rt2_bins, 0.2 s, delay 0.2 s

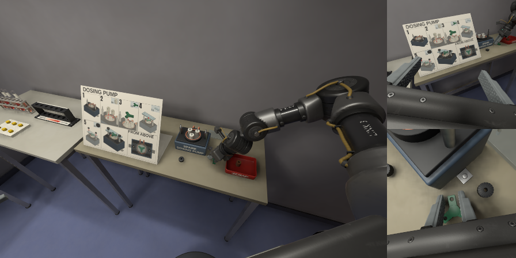R 527 -211 876, 43 25 -87, 50 -87 0, 27. L 447 468 1083, 63 -76 -15, -76 -56 -34, 110. Head -14 44. Camera 130 -20 1468, 70 -17 -70, -24 -97 0

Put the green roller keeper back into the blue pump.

0 128 128 128 128 128 128 238 128 128 128 128 128 128 0 128 128
